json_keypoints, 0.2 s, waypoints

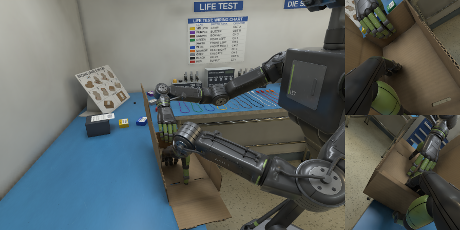R 565 -123 941, -2 15 -99, -15 98 15, 29, tips 15 26 124, 21 69 125, 4 70 125, -12 70 122, -27 74 109. L 548 78 916, 2 -1 -100, -28 96 -2, 96, tips 16 8 123, 21 -106 124, 4 -106 125, -13 -106 122, -28 -104 102. Base. Camera 589 655 1365, -4 -93 -38, -100 6 -4
{"right": {"points": [567.1, -141.1, 1059.1, 568.7, -146.5, 936.8, 561.4, -98.7, 944.3], "thumb": [14.8, 25.6, 123.8], "index": [21.4, 69.4, 125.2], "middle": [3.8, 69.6, 125.0], "ring": [-12.4, 70.3, 121.6], "little": [-27.2, 74.2, 109.3]}, "left": {"points": [545.3, 79.4, 1035.5, 531.8, 133.4, 914.4, 564.7, 22.2, 916.7], "thumb": [15.9, 7.8, 122.8], "index": [21.1, -105.8, 124.2], "middle": [4.2, -106.0, 125.2], "ring": [-12.9, -106.3, 121.8], "little": [-28.3, -104.2, 101.8]}, "base": [0.0, 0.0, 0.000]}

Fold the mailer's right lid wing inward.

{"right": {"points": [562.2, -129.7, 1090.8, 569.1, -143.4, 969.2, 561.8, -94.5, 973.4], "thumb": [15.0, 24.7, 123.7], "index": [21.4, 69.2, 125.2], "middle": [4.3, 69.9, 125.1], "ring": [-12.5, 70.1, 121.8], "little": [-27.2, 72.2, 109.3]}, "left": {"points": [544.5, 79.4, 1022.6, 528.0, 137.1, 903.7, 560.6, 26.5, 901.4], "thumb": [17.0, 8.5, 122.8], "index": [21.1, -106.2, 123.7], "middle": [4.2, -99.0, 128.2], "ring": [-12.9, -106.4, 121.8]}}
